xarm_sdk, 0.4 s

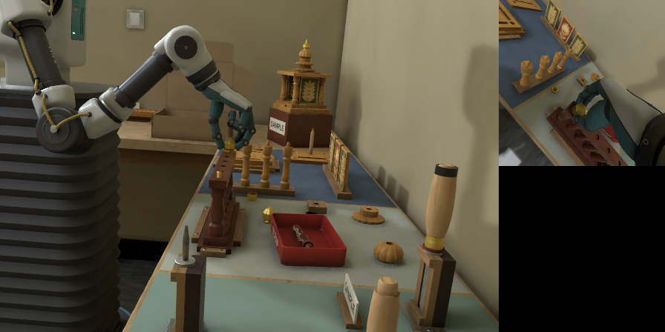R 499 -250 931, 0 1 -100, 94 34 1, 20, tips 14 28 124, 24 63 125, 7 64 125, -10 42 56, -22 42 51. Base. Camera 568 -1233 1117, -2 97 -23, 100 4 7
arm.set_servo_cartesian([499.2, -250.4, 930.6, 179.6, -0.4, 110.1])
arm.set_gripper_position(178)
arm.move_thumb(13.7, 28.3, 124.1)
arm.move_index(23.7, 62.9, 125.0)
arm.move_middle(6.5, 63.8, 124.8)
arm.move_ring(-9.9, 42.2, 56.2)
arm.move_little(-21.7, 41.8, 50.8)
base.move(0.0, 0.0, 0.0)

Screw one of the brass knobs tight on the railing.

arm.set_servo_cartesian([499.9, -249.9, 930.9, 179.8, -0.3, 93.6])
arm.set_gripper_position(43)
arm.move_thumb(18.4, 44.3, 119.5)
arm.move_index(22.4, 56.2, 122.9)
arm.move_middle(6.3, 57.2, 122.4)
arm.move_ring(-10.0, 42.8, 55.5)
arm.move_little(-21.0, 40.9, 51.4)
